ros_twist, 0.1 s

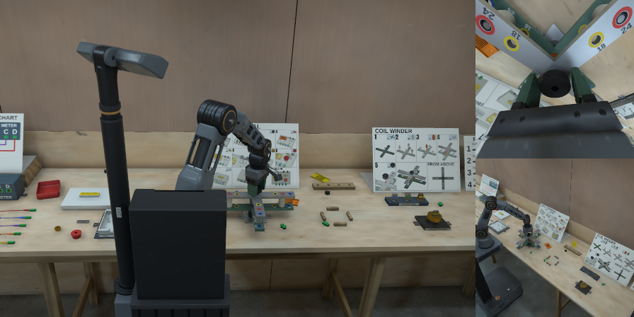R 404 -249 133, 0 0 -100, -82 58 0, 54. Base. Camera -999 -83 978, 89 -5 -45, -4 -100 4

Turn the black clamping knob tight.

twist: {linear: {x: 0.000, y: 0.000, z: 0.000}, angular: {x: -0.01, y: 0.01, z: 1.76}}
gripper: {position: 0.054}
cmd_vel: {linear: {x: 0.000, y: 0.000}, angular: {z: 0.00}}
